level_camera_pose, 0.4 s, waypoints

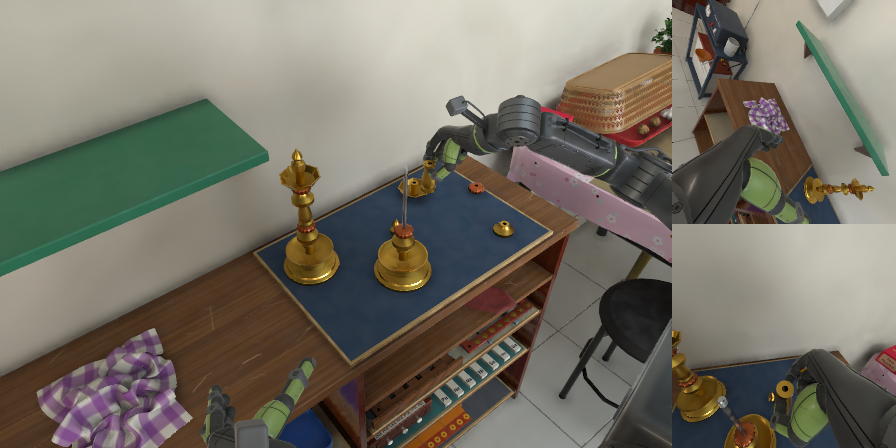R 142 608 825, -52 85 -6, -10 1 99, 8, tips 18 30 107, 18 61 108, 7 45 63, -10 42 56, -22 42 51. L -116 509 314, 6 24 97, 91 -41 4, 96, tips 15 12 123, 21 -106 124, 4 -106 125, -13 -107 122, -28 -104 102. Base. Camera 841, -4 66 75, 100 6 0
R535652456448585494490501599008t500500500i500500500m500500500r500500500l500500500 L471627328506524597591459504096t500500500i500500500m500500500r500500500l500500500 B500500500

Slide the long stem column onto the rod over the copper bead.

R534632447448585490483502599000t501516490i504483490l501499500
